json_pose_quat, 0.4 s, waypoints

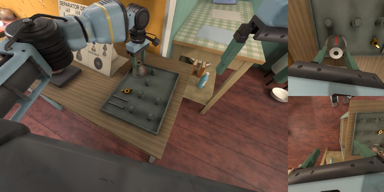R 431 -170 280, 0 0 -100, 0 100 0, 110. L 666 147 76, 1 1 -100, -90 43 0, 56. Base. Camera 205 16 440, 57 13 -81, 22 -98 0
{"right": {"position": [0.431, -0.170, 0.280], "rotation": [0.000, 0.000, 1.000, 0.000], "gripper": 0.110}, "left": {"position": [0.666, 0.147, 0.076], "rotation": [0.005, -0.533, 0.846, 0.002], "gripper": 0.056}, "base": [0.000, 0.000, 0.000]}

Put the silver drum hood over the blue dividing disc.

{"left": {"gripper": 0.030}}
